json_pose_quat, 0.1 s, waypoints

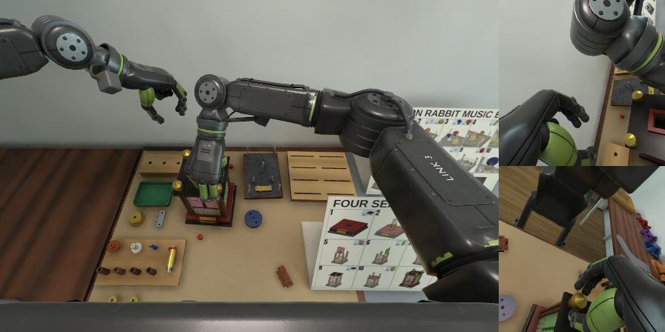R 355 81 216, 0 0 -100, -97 25 0, 28, tips 15 26 123, 24 70 125, 6 69 125, -10 40 65, -21 39 59. L 500 196 323, 1 -1 -100, -64 77 -2, 37, tips 15 -21 124, 24 -73 126, 6 -72 125, -10 -41 66, -21 -39 60. Base. Head 0 55. Camera 96 2 680, 57 0 -82, 0 -100 0
{"right": {"position": [0.355, 0.081, 0.216], "rotation": [0.001, 0.613, -0.790, 0.000], "gripper": 0.028, "thumb": [0.015, 0.026, 0.123], "index": [0.024, 0.070, 0.125], "middle": [0.006, 0.069, 0.125], "ring": [-0.010, 0.040, 0.065], "little": [-0.021, 0.039, 0.059]}, "left": {"position": [0.500, 0.196, 0.323], "rotation": [0.003, -0.341, 0.940, -0.009], "gripper": 0.037, "thumb": [0.015, -0.021, 0.124], "index": [0.024, -0.073, 0.126], "middle": [0.006, -0.072, 0.125], "ring": [-0.010, -0.041, 0.066], "little": [-0.021, -0.039, 0.060]}, "base": [0.000, 0.000, 0.000], "head": [0.001, 0.960]}

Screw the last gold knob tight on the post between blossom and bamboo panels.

{"right": {"position": [0.355, 0.082, 0.216], "rotation": [0.001, 0.612, -0.791, 0.001], "gripper": 0.023, "thumb": [0.015, 0.027, 0.124], "index": [0.024, 0.064, 0.126], "middle": [0.006, 0.065, 0.126], "ring": [-0.010, 0.040, 0.066], "little": [-0.021, 0.039, 0.060]}, "left": {"position": [0.500, 0.197, 0.322], "rotation": [0.002, -0.340, 0.940, -0.009], "middle": [0.005, -0.073, 0.125], "ring": [-0.010, -0.041, 0.065]}, "head": [-0.002, 0.958]}
